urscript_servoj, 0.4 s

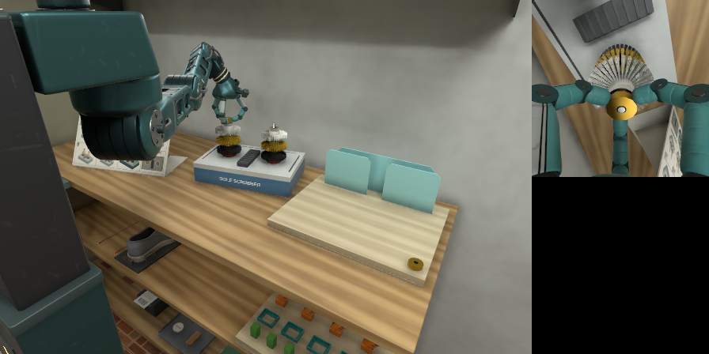R joints -32 81 30 -36 -93 -120, 646 276 1004, 0 0 -100, -81 59 0, 30, tips 0 -22 135, 21 12 136, -21 12 136. Torso joints 557. Base. Camera -215 -488 1366, 73 51 -45, 57 -82 0
servoj([-0.5570, 1.4149, 0.5255, -0.6350, -1.6222, -2.0945])
rq_move(203)
set_thumb([0.000, -0.022, 0.135])
set_index([0.021, 0.012, 0.136])
set_middle([-0.021, 0.012, 0.136])
set_torso([0.557])
set_base([0.000, 0.000, 0.0000])

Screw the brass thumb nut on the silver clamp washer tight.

servoj([-0.5583, 1.4170, 0.5189, -0.6379, -1.6242, -2.0884])
rq_move(192)
set_thumb([0.000, -0.027, 0.136])
set_index([0.024, 0.013, 0.136])
set_middle([-0.023, 0.013, 0.135])
set_base([0.000, 0.000, 0.0003])
